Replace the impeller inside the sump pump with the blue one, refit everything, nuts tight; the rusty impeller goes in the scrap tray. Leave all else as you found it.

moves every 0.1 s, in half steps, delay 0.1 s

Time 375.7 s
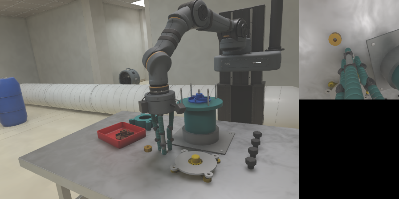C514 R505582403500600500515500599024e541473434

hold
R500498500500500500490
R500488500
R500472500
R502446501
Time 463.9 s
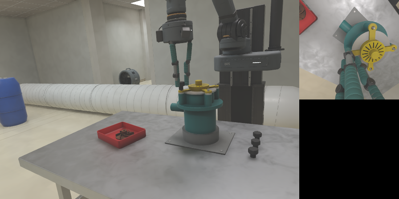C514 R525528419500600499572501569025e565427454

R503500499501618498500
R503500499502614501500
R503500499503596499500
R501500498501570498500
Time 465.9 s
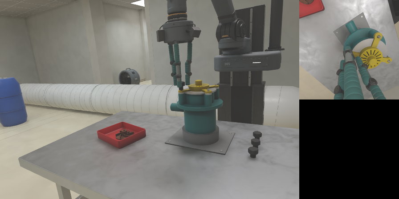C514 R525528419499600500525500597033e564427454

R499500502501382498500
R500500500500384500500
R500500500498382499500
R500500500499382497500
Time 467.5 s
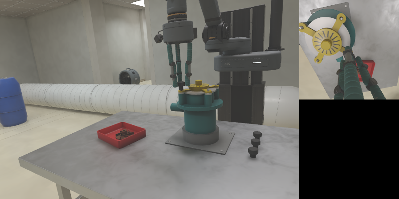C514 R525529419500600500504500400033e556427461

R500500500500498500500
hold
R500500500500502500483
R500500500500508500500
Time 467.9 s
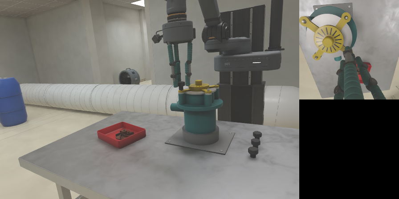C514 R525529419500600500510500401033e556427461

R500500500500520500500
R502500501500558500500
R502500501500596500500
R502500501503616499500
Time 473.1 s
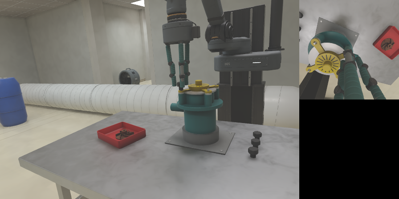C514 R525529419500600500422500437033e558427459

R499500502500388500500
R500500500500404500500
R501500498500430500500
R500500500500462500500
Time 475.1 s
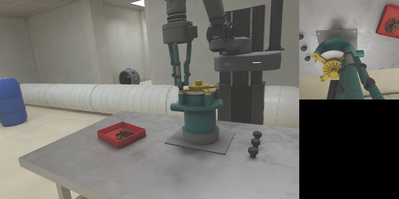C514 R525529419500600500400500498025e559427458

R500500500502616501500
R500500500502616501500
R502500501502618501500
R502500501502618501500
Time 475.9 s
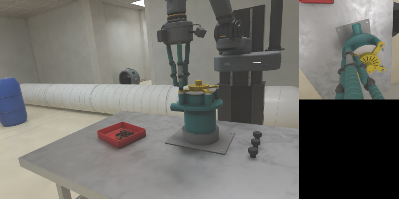C514 R525529419500600500518500598025e563427455

R502500501502616501500
R502500501502618501500
R502500501502618501500
R502500501502616501500
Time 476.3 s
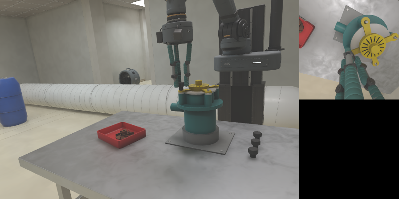C514 R525529419500600499588500548025e565428453

R502500501503614499500
R502500501503594499500
R502500501503572499500
R502500501503540499500
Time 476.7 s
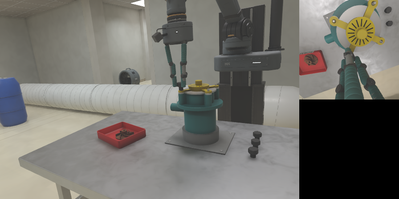C514 R525529419500600500595500468025e567429452

hold
hold
R502500501500492500510
R502500501500480500508
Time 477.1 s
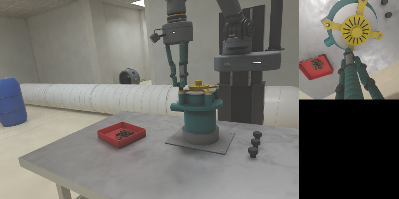C514 R525529419500600500593500464025e567429451

R502500501501442498500
R498500499500402500500
R498500499500386500500
R500500500500384500500
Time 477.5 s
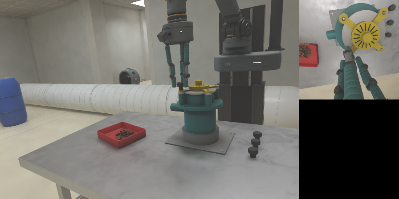C514 R525529419500600500599500515033e566428452

R500500500498382499500
R500500500498382499500
R499500502500382500500
R500500500500384500500
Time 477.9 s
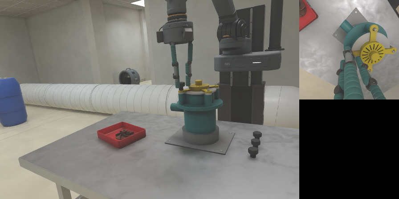C514 R525529419500600500550500586033e564427454

R500500500499384497500
R498500499499384497500
R498500499498384499500
R500500500498382499500
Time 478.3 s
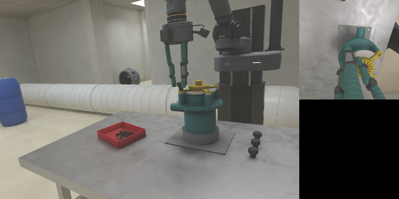C514 R525529419500600500465500594033e562427455

R500500500500382500500
R500500500500382500500
R500500500498384499500
R500500500499384497500
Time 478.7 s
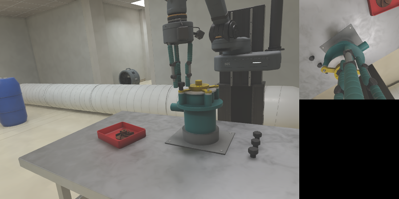C514 R525529419500600500405500531033e560427457

R499500502501384498500
R500500500500382500500
R500500500498384499500
R500500500498382499500
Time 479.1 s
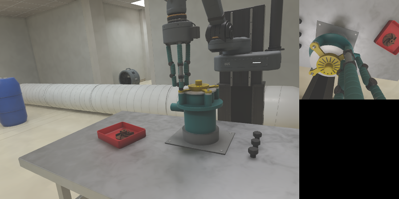C514 R525529419500600500416500446033e558427459

R500500500500384500500
R500500500500386500500
R500500500500404500500
R500500500498428499500
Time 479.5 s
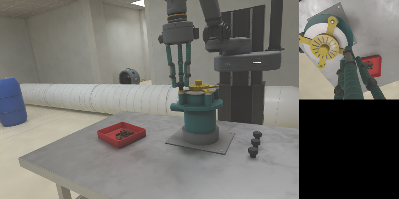C514 R525529419500600500486500401033e557427460

R500500500500462500500
hold
hold
R500500500
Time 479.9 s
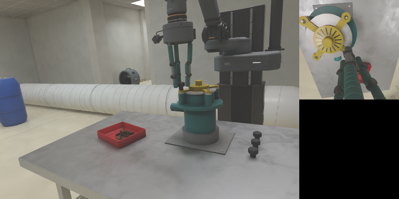C514 R525529419499600500510500401033e556428461

R500500500500502500483
R500500500500506500500
R500500500500520500500
R500500500500558500500
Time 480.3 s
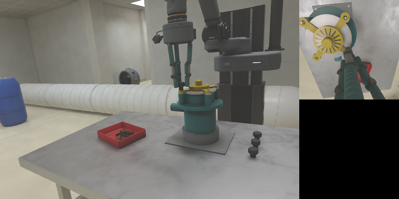C514 R525529419499600500506500400027e556428461

R499500502500596500500
R500500500500614500500
R502500501500618500500
R502500501500618500500
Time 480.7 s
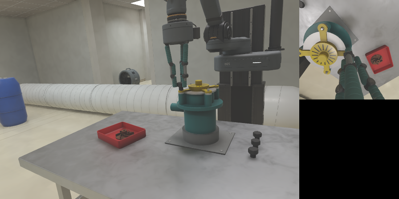C514 R525529419500600500439500421025e557427460

R502500501500618500500
R502500501500616500500
R502498501500616500500
R500498500502618501500
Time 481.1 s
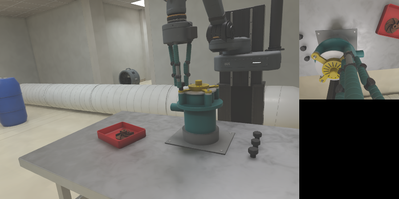C514 R525529419500600500400500497025e559427458

R500498500502618501500
R500498500502618501500
R500498500502618501500
R500498500502616501500
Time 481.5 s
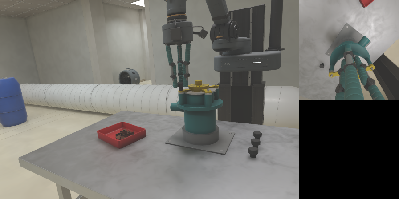C514 R525529419500600500435500576025e560427457

R500498500502616501500
R500498500502616501500
R500498500502618501500
R500498500502618501500
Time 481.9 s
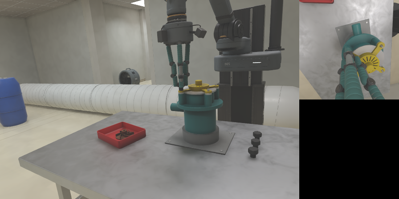C514 R525529419500600500517500598025e562427455

R500498500502618501500
R500498500503616499500
R500498500503616499500
R500498500502616501500
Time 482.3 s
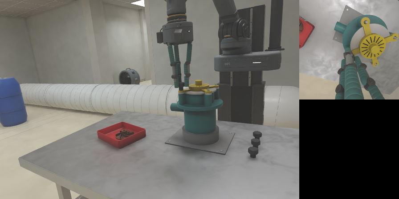C514 R525529419500600500587500549025e564428453

R500498500502614501500
R500498500502596501500
R500498500502574501500
R501498503500542500500
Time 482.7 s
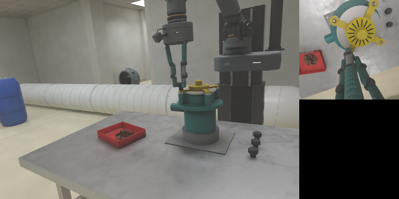C514 R525529419500600500597500476025e566429452

R501498503500518500500
hold
hold
R502498501501506498517
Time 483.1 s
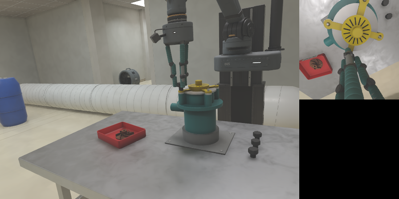C514 R525529419500600500594500465025e567429451

hold
R502498501500506500500
R500500500
hold
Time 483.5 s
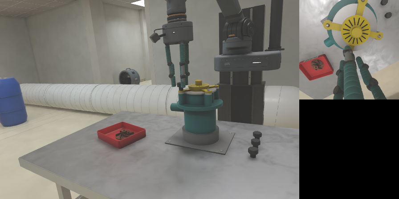C514 R525529419500600500593500462041e567429451

R500500500500498500500
R500494500500490500500
R500486500500478500500
R500476500500464500500
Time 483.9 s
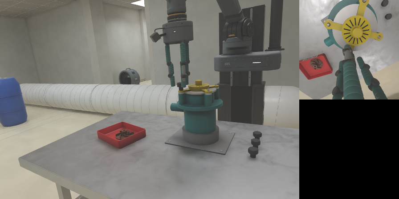C514 R525528419500600500594500467042e567429452

R503468499500452500500
R521460497500442500500
R546454494500434500500
R579464490501432498500
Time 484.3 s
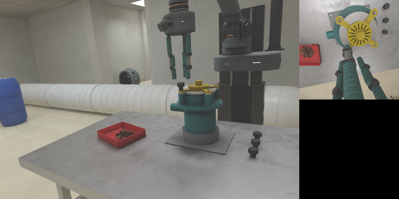C514 R528520419499600500600501506042e569426454

R601482485501432498500
R611502484501432498500
R610516485501434498500
R607532486501434498500
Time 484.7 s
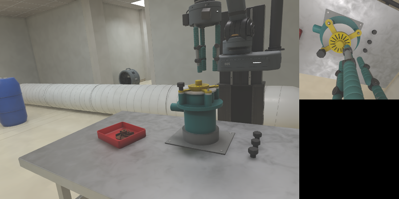C514 R550518416499600500584500555042e583420457

R605544487501432498500
R596558487501432498500
R589570488499434497500
R577580489498434499500
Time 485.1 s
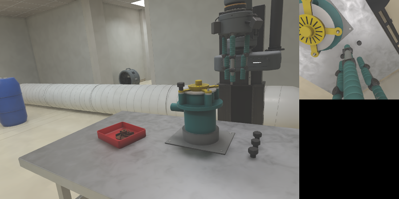C514 R572529413500600501545500589042e594419455

R567588491498434499500
R555596494499434497500
R541602494499434497500
R527602495498434499500
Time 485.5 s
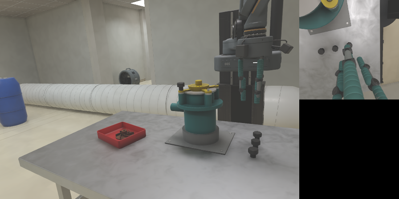C514 R586549411500600501496499600042e596424442

R519596498498436499500
R509576500498442499500
R503554499498450499500
R498534499498464499500
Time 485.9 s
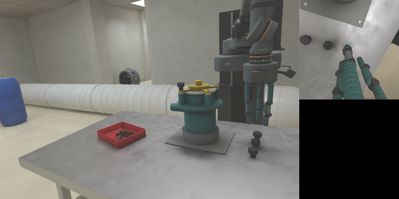C514 R590568411500600501451499587042e594436426

R500520500500480500500
R500508500500492500500
hold
hold
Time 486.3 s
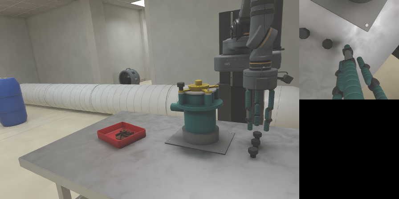C514 R590572411500600501439500579042e593441422

R500508500
R503518499
R503526499
R500528500
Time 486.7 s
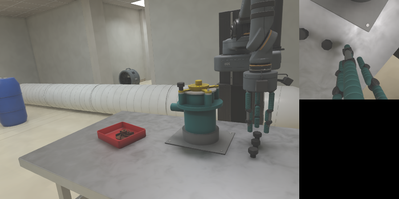C514 R590575411500600501439500579042e592442421

R498522499
R500514500
R502508501
R500502500
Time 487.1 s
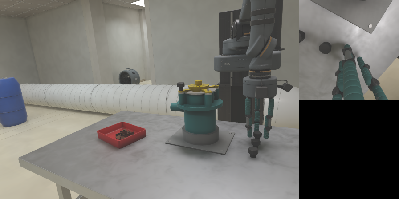C514 R590579411500600501440500580042e591447417

hold
hold
R500500500500498500474
hold
hold
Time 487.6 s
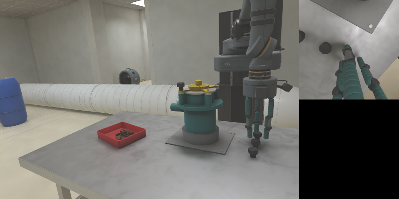C514 R590579411500600500439500579042e591447417

hold
hold
hold
hold
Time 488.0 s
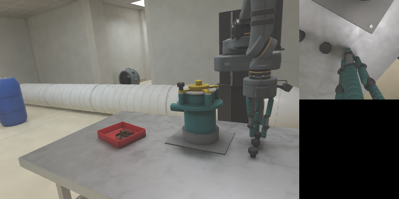C514 R590579411500600500439500579026e591447417

hold
R500498500500498500500
R500486500500482500500
R500468500500462500500
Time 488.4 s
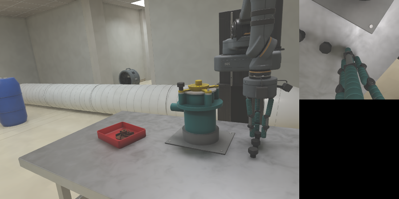C514 R590579411500600500438500579025e591447417

R496438503500434500500
R491410504500412500500
R485390508501400498500
R476382513501396498500
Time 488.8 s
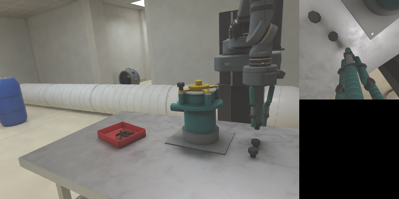C514 R589566411499600500410499543025e593436427

R466384519501396498500
R455386522503398499500
R445392526503398499500
R433402531503398499500
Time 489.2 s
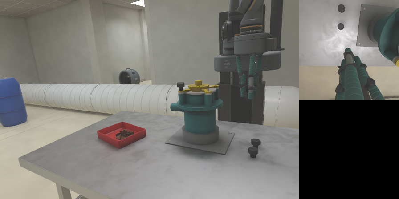C514 R582540415499600499406499466025e591421451

R420418539501396498500
R415438540501398498500
R427470535501398498500
R447502525502404501500
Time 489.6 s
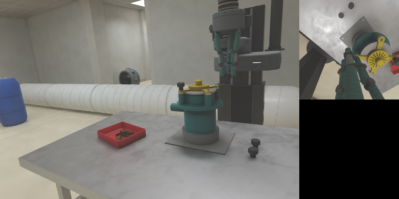C514 R566522423500600499457499410025e583417470

R471520514502428501500
R488520505500454500500
R497512501500476500500
hold
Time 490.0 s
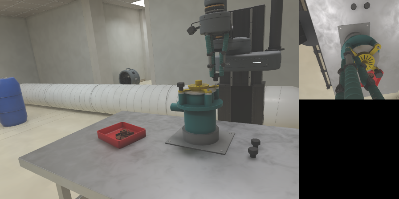C514 R558524426500600500511500401025e577418472

hold
hold
R500502500
R500504500
R500508500
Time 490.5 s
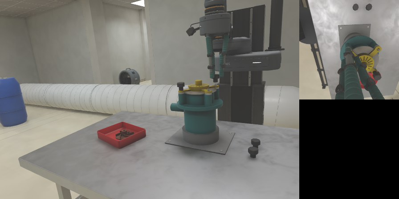C514 R558525426500600500514500401025e576418471

R500512500
R500512500
R500510500500504500500
R500506500500522500500
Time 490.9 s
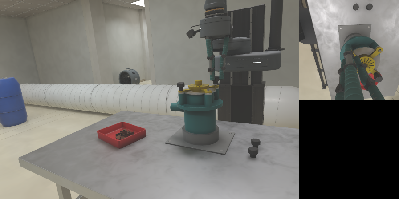C514 R558527426500600500514500401025e576418470

R500506500500546500500
R500506500500576500500
R500506500500600500500
R500506500502612501500
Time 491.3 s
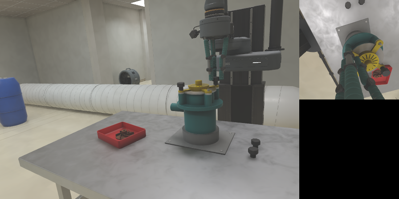C514 R558527426500600500480500402025e577418469

R500506500502614501500
R500506500502614501500
R502506501502616501500
R502506501502616501500
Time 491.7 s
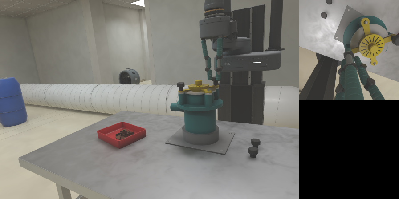C514 R558527426500600500414500449025e579418468

R503506499502614501500
R503506499502614501500
R503506499502616501500
R503506499503616499500
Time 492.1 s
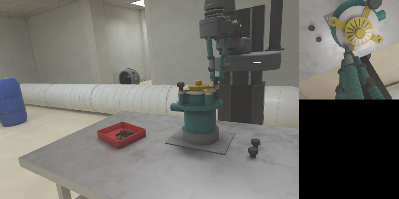C514 R558527426500600499406500533025e582417467

R501506498503616499500
R501506498503614499500
R501506498503614499500
R501506498503614499500
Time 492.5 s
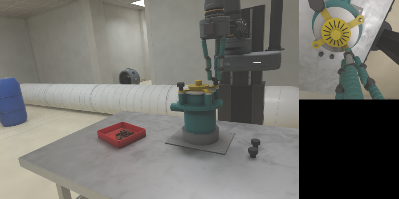C514 R558527427500600499463501593025e585417465

R501506498503614499500
R501506498502614501500
R501506498502616501500
R501506498501616498500
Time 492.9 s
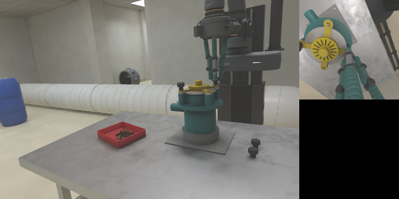C514 R558527427500600500546501589025e589418462

R501506498501616498500
R501506498502614501500
R501506498502610501500
R501506498501592498500
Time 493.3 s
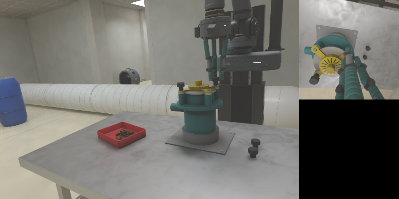C514 R558527426499600500597501523025e591418460

R501506498501568498500
R501506498501538498500
hold
hold
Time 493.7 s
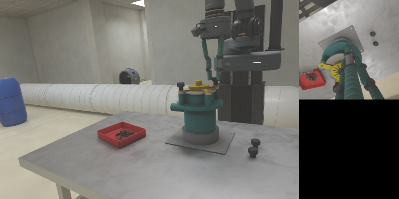C514 R558527426500600499596500471025e592419460

R498500499500500500500
hold
hold
hold
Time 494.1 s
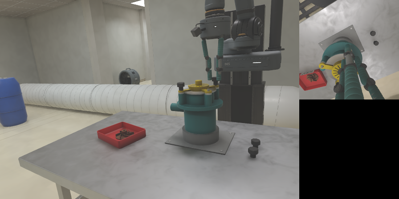C514 R558527426500600500596500471025e593419460

R500504500500494500510
R500504500501480498508
R500506500501442498500
R500502500500404500500
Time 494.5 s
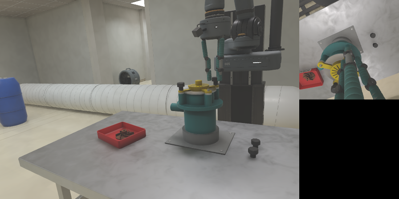C514 R558528426500600500599500483033e592419459

R502500501500386500500
R500498500500382500500
R500500500498382499500
R500502500499382497500
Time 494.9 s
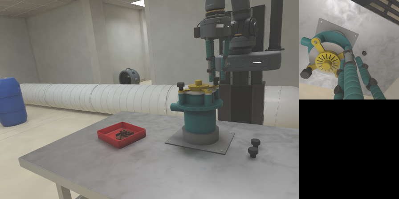C514 R558528426499600500577500563033e590418461

R500500500499382497500
R500500500498382499500
R500500500498382499500
R500500500500382500500
